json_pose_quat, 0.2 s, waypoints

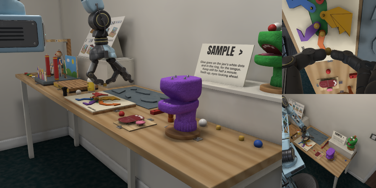R 410 392 101, 5 -1 -100, 99 10 5, 8, tips 0 -18 158, 30 116 164, 0 13 160, -30 115 164. Camera 186 -746 313, 32 92 -22, 94 -33 -1
{"arm": {"position": [0.410, 0.392, 0.101], "rotation": [0.021, 0.669, 0.743, 0.015], "gripper": 0.008, "thumb": [0.000, -0.018, 0.158], "index": [0.030, 0.116, 0.164], "middle": [0.000, 0.013, 0.160], "ring": [-0.030, 0.115, 0.164]}}

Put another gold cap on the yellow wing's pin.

{"arm": {"position": [0.396, 0.438, 0.077], "rotation": [0.015, 0.663, 0.748, 0.017], "gripper": 0.006, "thumb": [0.000, -0.017, 0.158], "index": [0.030, 0.115, 0.164], "middle": [0.000, 0.012, 0.159]}}
